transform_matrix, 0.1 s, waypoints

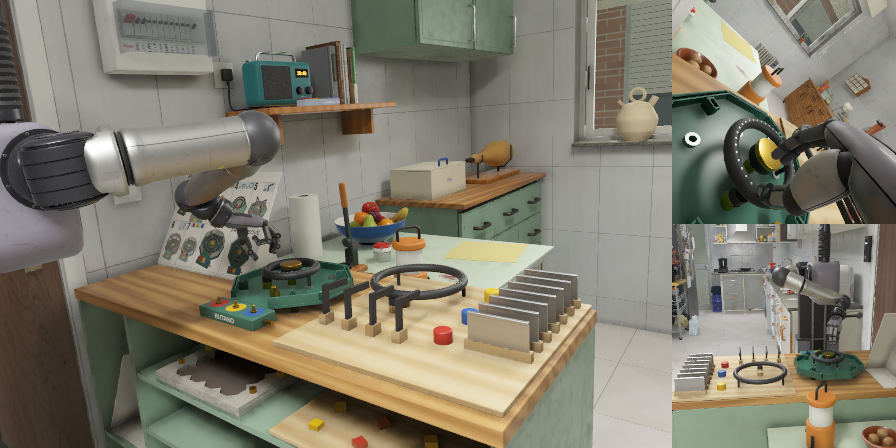R 502 -46 109, 21 -12 -97, 81 -54 24, 28, tips 13 20 104, 20 59 105, 7 63 105, -8 34 56. Base. Camera -231 -916 390, 74 65 -20, 65 -76 -8
matrix: 0.554 0.805 0.211 0.502 0.832 -0.540 -0.125 -0.046 0.013 0.244 -0.970 0.109; gripper: 0.028; thumb: 0.013 0.020 0.104; index: 0.020 0.059 0.105; middle: 0.007 0.063 0.105; ring: -0.008 0.034 0.056
base: 0.000 0.000 0.000

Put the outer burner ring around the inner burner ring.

matrix: 0.549 0.811 0.201 0.502 0.836 -0.535 -0.124 -0.047 0.007 0.236 -0.972 0.129; gripper: 0.026; index: 0.019 0.059 0.105; middle: 0.005 0.058 0.105
base: 0.000 0.001 0.001
